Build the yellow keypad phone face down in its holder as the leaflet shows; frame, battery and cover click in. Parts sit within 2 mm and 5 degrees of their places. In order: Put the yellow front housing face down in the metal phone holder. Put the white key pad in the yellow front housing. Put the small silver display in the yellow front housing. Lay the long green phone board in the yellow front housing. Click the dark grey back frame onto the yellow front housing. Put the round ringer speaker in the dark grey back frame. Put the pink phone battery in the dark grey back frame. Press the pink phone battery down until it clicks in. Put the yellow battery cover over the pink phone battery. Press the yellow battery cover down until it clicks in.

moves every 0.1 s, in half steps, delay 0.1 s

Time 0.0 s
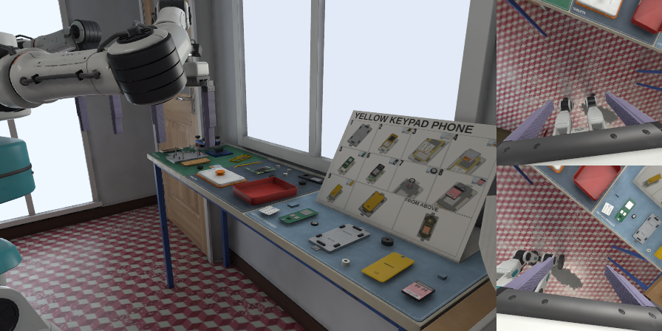C515 R461539441500600500588500452128e466497370 L391540496500600500588500452128e324484528

hold
B500500497
B501500488
B503500476
B505500464
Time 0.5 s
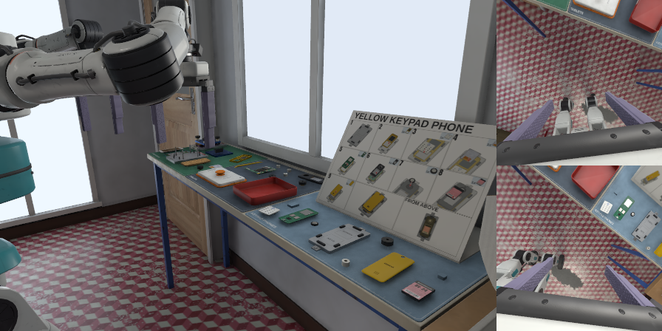C515 R462539438500600500587500450128e465497368 L393540494500600500587500450128e326484528

R501500498 L502500500 B506500454
B507500445
R500500498 L501500498 B507499438
B508499432
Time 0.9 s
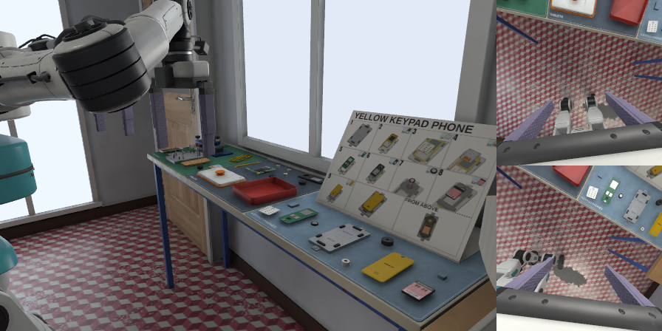C515 R465539421500600500578500437128e458497353 L405540487500600500578500437128e342484531

B509499427
B509500425
B509500425
R500500498 B509499426
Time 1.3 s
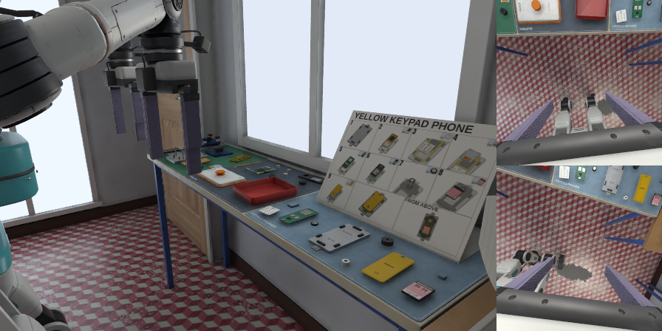C515 R463539392500600500559500420128e437497326 L423540471500600500559500420128e375484528

B509499429
B508500435
B507500442
B506499450
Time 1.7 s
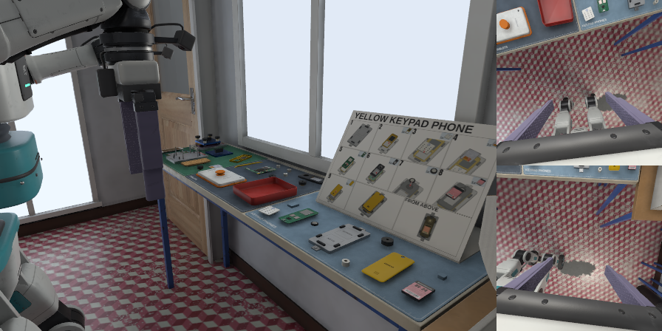C515 R458539371500600500544500410128e422498313 L432540457500600500544500410128e394484523

R500500502 B505499460
L500500500 B503500471
L499500502 B502500483
R501498504 B502500493
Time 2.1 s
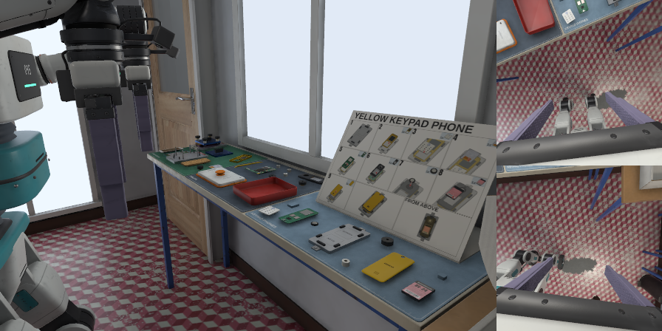C515 R452539359500600500533500406128e408497304 L437540447500600500533500406128e409484516

R502500501 L500500502 B506500497
B515500495
B525500491
B535500487
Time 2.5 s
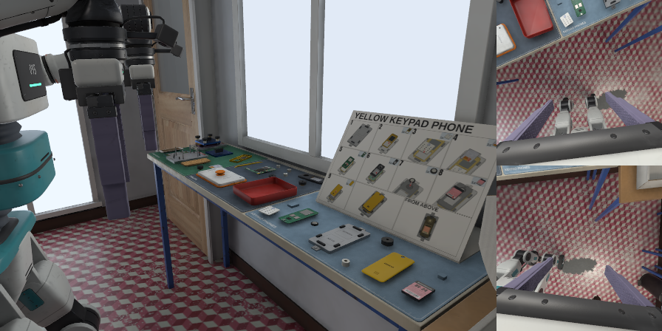C515 R455539359500600500532500405128e410497305 L441540448500600500532500405128e412484517

B544500484
B551499481
B556499479
B561499477
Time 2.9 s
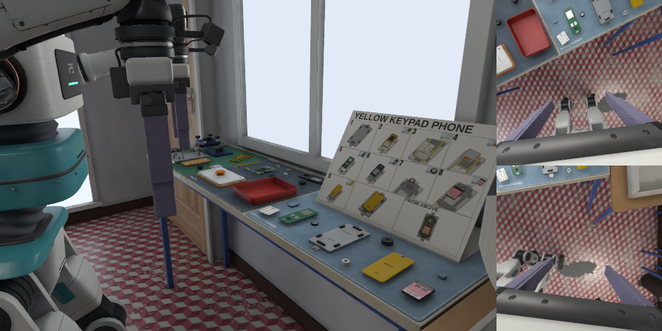C515 R471539360500600500527500404128e421497307 L461540449500600500527500404128e434484519

B565498476
R500500500 B566498476
B566498475
B564499476
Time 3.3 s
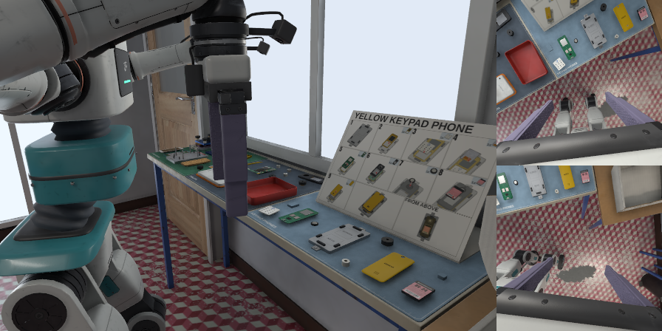C515 R494539359500600500519500402128e440497310 L491540449500600500520500402128e468484521

B562499477
B557499479
L500500498 B551499481
B544499483
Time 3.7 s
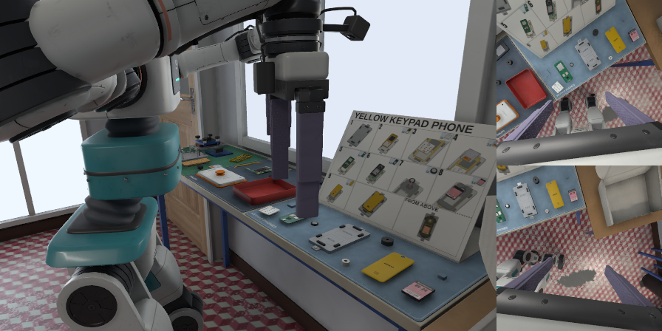C515 R514539357500600500513500401128e457497312 L517540446500600500513500401128e501484520

R498500500 B537499486
B528500490
B518500493
hold
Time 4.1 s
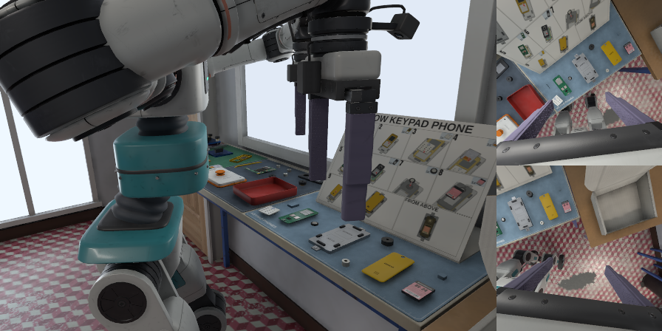C515 R526540355500600500509500400128e468497313 L532540444500600500509500400128e521484518

hold
hold
L500500502
hold
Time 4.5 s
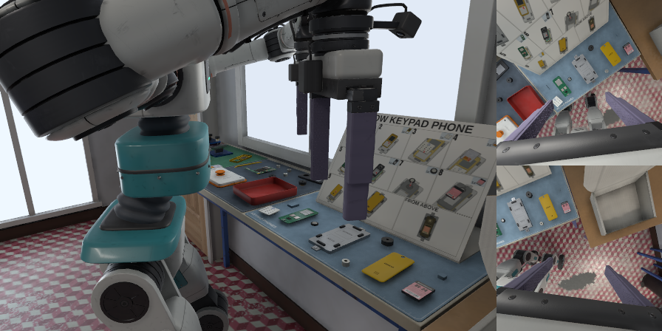C515 R526539355500600500508500400128e469497312 L532540444500600500508500400128e523484517

hold
hold
L493502522500496500500
L487506550500494500460
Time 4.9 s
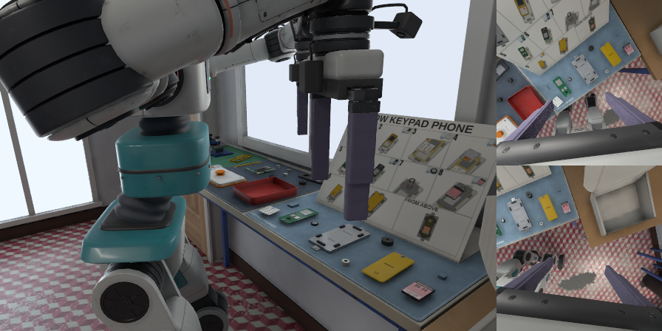C515 R526539355500600500508500400128e469497313 L533540445500600500509500400128e523484518

L482512578500490500460
L476516596500486500460
L472518607500484500500
L471520612500484502460
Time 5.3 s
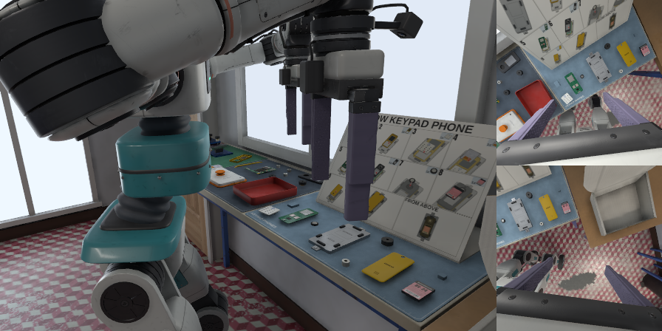C515 R526539355500600500508500400128e469497313 L528543463501600499517499402107e519486534

L469522612502484501467
L471522612502484501500
L471522612502484501500e422516597
L470522614502486501500e410512589
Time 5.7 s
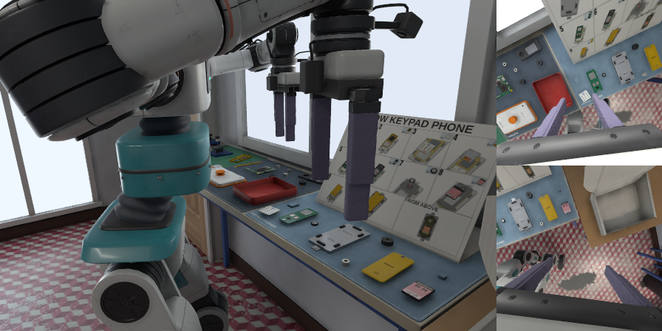C515 R526539355500600500508500400128e469497313 L522548487501600499530499404063e507491558

L471520612502486501500
L471520612500484502500
L471520612500484502500
L471522612502484501500
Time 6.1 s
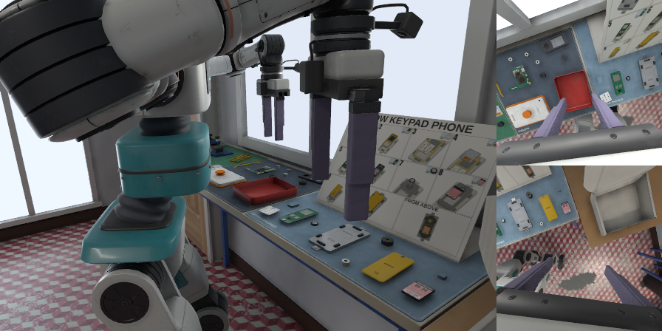C515 R526539355500600500508500400128e469497313 L515553512500600499540499409063e484495577

L471522612502484501500
L471520610502484501500
L471520612502484500500
L471520612502484500500
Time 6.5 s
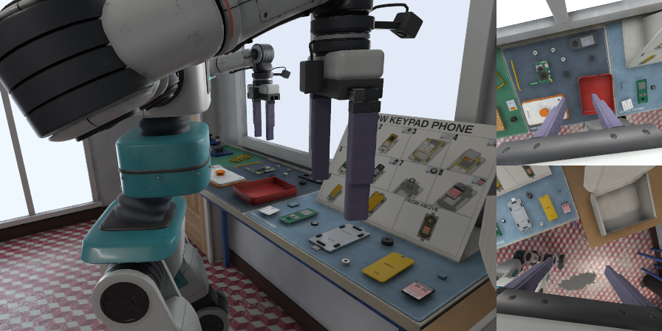C515 R526539355500600500508500400128e469497313 L508558540500600499553499415063e449499587

L471522612502484500500
L471522610502484501500
Re498500500 L473520609502486501500e429504486
L473520611502486500500
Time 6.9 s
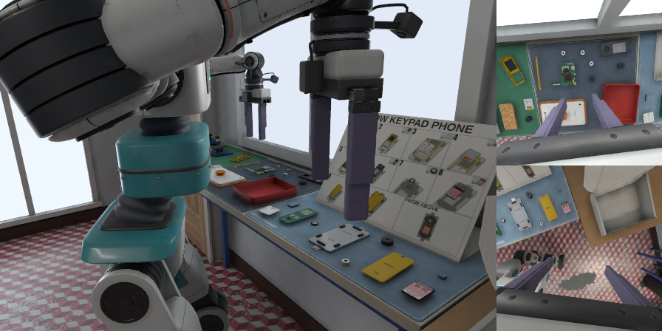C515 R526539355500600500508500400128e469497313 L503562562500600500561500421063e433499586

L473520611502484500500
L471522610500484500500
L471522612502484500500
L471522612502484500500e483504496
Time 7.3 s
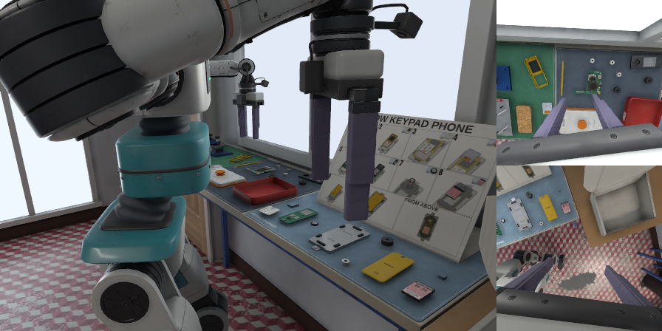C515 R526539355500600500508500400128e469497313 L496567587500600499570499429063e422499583

L473522609502484500500e496506499
L473526609502484501500e507502502
L476540605502486501500e516500506
L479554593502488500500e520500507
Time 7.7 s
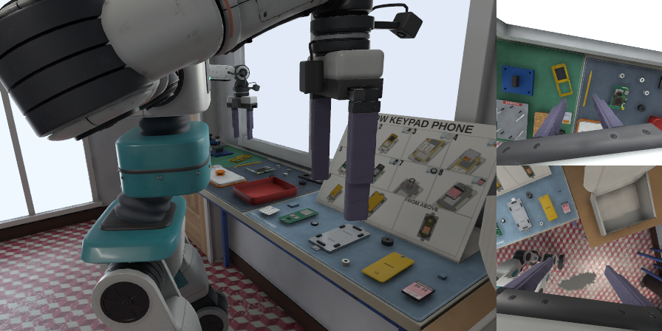C515 R526539355500600500508500400128e469497313 L490573611500600499578500438063e421499582

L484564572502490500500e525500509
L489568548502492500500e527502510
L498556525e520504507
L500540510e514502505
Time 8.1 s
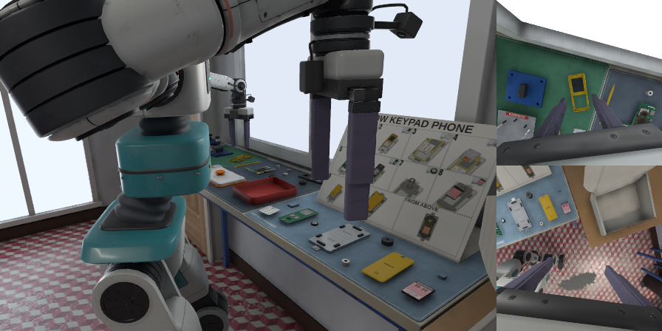C515 R526539355500600500508500400128e469497313 L486588626500600499582500443063e427500584

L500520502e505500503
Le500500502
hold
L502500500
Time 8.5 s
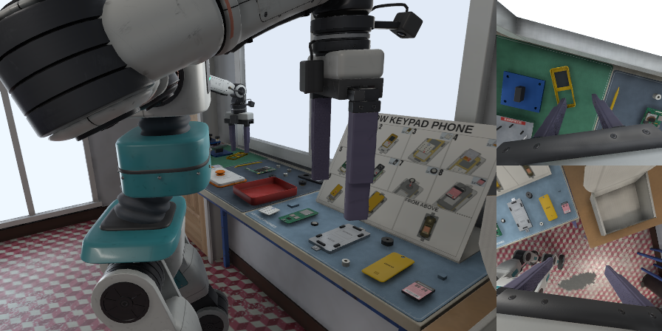C515 R526539355500600500508500400128e469497313 L486590626500600500582500443063e428500585

hold
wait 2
L497492513
L490486529500498500500
L483490547500496500500
